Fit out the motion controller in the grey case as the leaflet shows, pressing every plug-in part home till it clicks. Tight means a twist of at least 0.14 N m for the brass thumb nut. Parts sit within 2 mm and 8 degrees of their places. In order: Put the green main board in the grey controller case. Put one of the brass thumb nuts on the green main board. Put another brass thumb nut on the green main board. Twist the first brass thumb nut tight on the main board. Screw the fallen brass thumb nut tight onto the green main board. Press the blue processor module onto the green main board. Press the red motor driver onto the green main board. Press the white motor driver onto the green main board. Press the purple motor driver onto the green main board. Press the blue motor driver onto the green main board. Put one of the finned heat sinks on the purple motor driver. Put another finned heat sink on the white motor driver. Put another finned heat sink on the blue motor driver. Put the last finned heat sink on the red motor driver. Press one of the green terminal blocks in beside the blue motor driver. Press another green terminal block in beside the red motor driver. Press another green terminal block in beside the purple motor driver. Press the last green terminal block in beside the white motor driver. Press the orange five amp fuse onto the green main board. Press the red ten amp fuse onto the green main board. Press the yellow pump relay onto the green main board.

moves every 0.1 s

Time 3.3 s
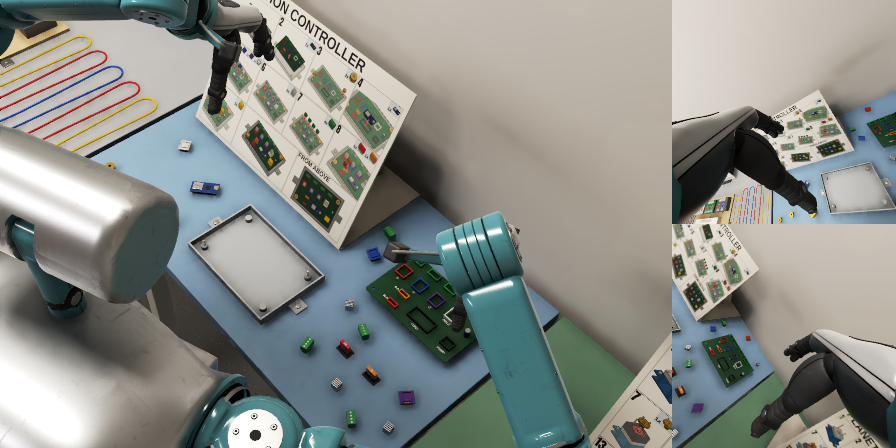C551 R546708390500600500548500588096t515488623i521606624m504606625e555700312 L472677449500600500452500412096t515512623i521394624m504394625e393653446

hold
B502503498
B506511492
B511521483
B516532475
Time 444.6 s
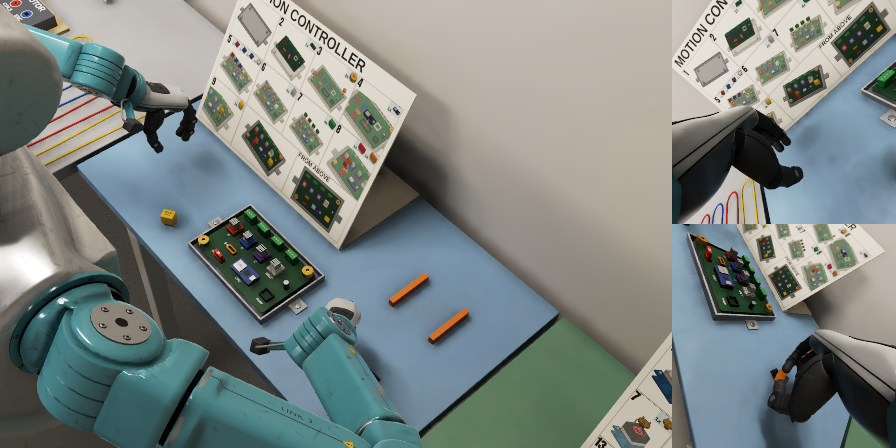C551 R506773407502600499525501597007t518531607i518561609m506545563e518694321 L432761503494600498426494433036t515479624i521428625m505428625e346693499

R519497521502479500500e512481521
R510498512501487500500e507487516
R507499509500490500500
R507500509500491501500
R508501509500491501500
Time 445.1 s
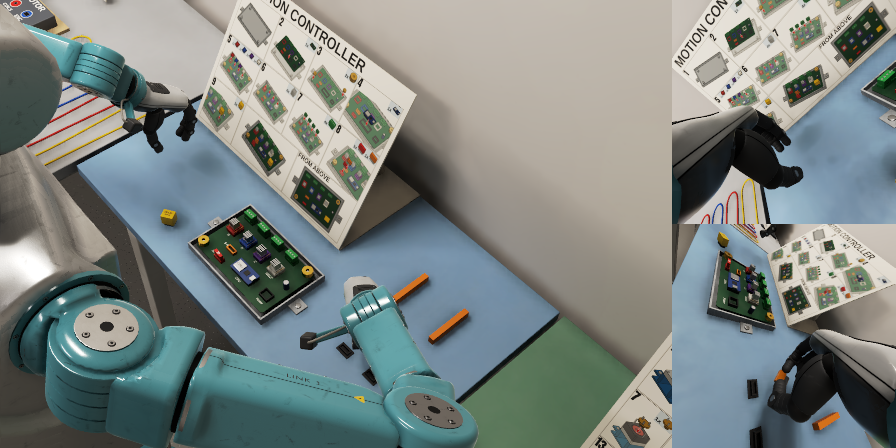C551 R512772415501600501498499600007t518531607i518561609m506545563e523686330 L432761503494600498426494433036t515479624i521428625m505428625e346693499

R507501508500490501500
R507500508500490500500
R507500508500490500500e504481525
R509500510500491500500e502486523
R512500512500489499500e499506510
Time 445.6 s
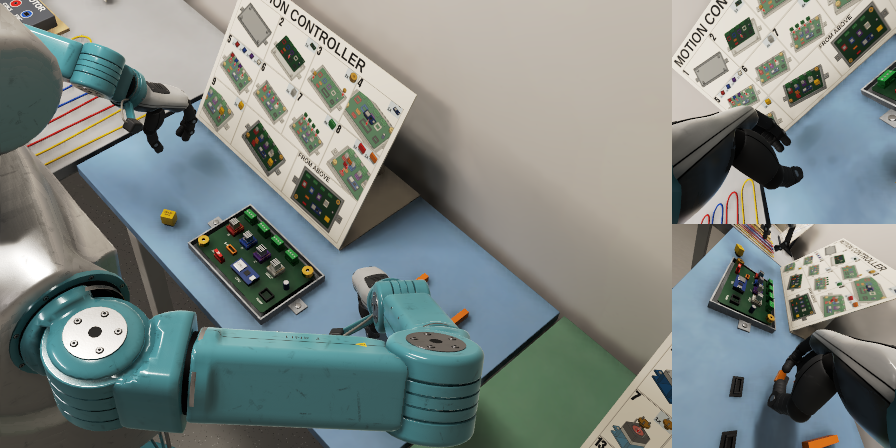C551 R517772420501600501480499598007t518531607i518561609m506545563e525677342 L432761503494600498426494433036t515479624i521428625m505428625e346693499

R513499514500486500500e496524499
R512500513500485501500e495528501
R512500514501484501500e495523510
R512500515501484500500
R514502516501482500500
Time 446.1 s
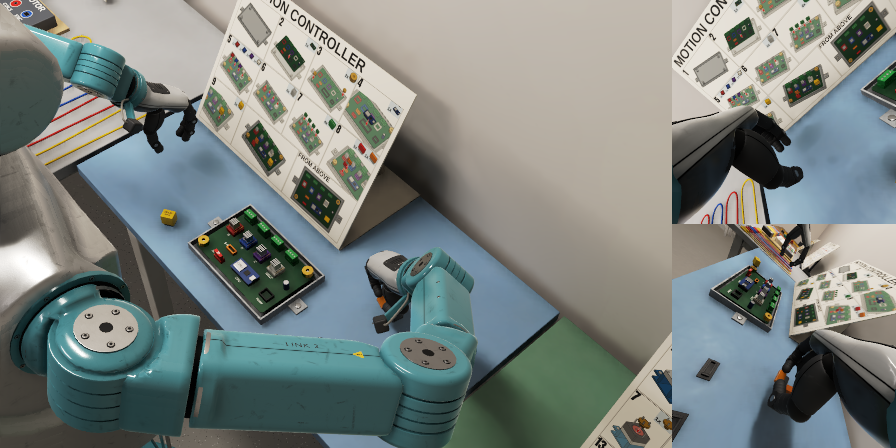C551 R523772427500600502455498589007t518531607i518561609m506545563e523689346 L432761503494600498426494433036t515479624i521428625m505428625e346693499

R517507519500480500500
R514510517500482500500
R507511510500490500500
R503508503500496500500
R502505500
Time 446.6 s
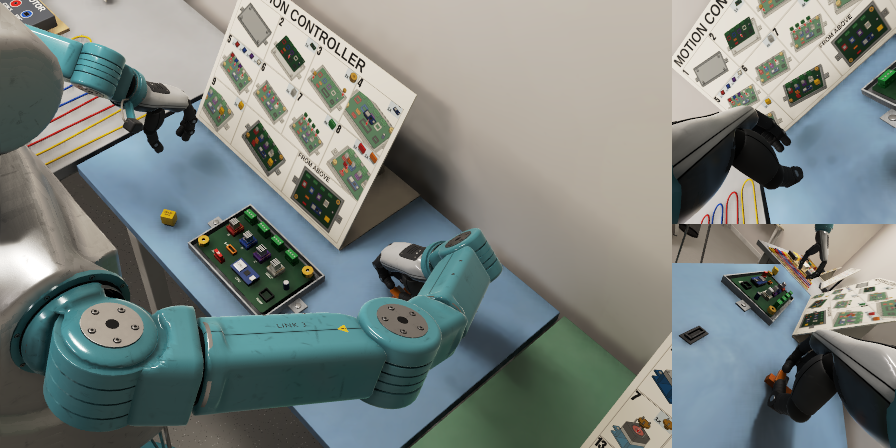C551 R528776433498600502436497576007t518531607i518561609m506545563e517697361 L432761504494600498426494433036t515479624i521428625m505428625e346693499

R501502500500500499500
hold
hold
hold
R501501500
R501502500
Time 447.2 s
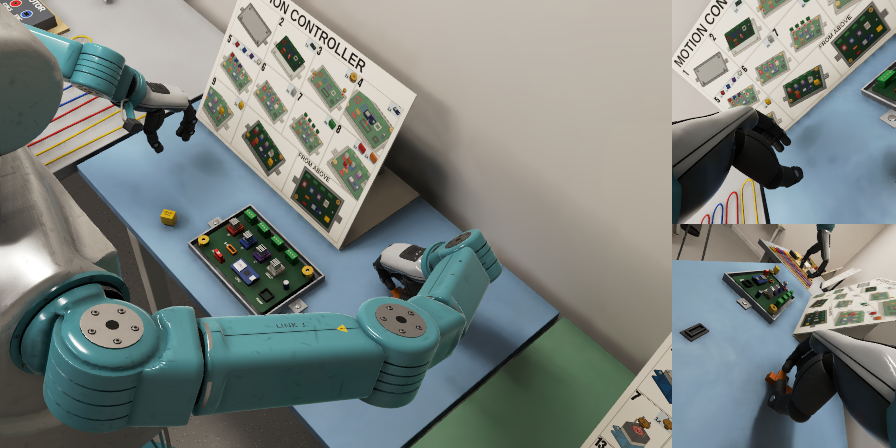C551 R529777434499600502435497576007t518531607i518561609m506545563e517697362 L432761503494600498426494433036t515479624i521428625m505428625e346693499

R500503500
R500503500
R500503500
R500503500
R500503500
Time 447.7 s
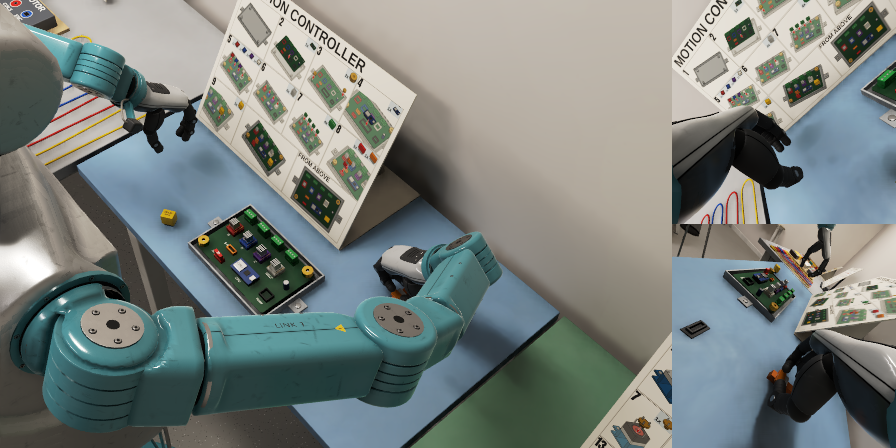C551 R529778433499600502435497576007t518531607i518561609m506545563e516698362 L432761503494600498426494433036t515479624i521428625m505428625e346693499

R500500500
hold
hold
hold
hold
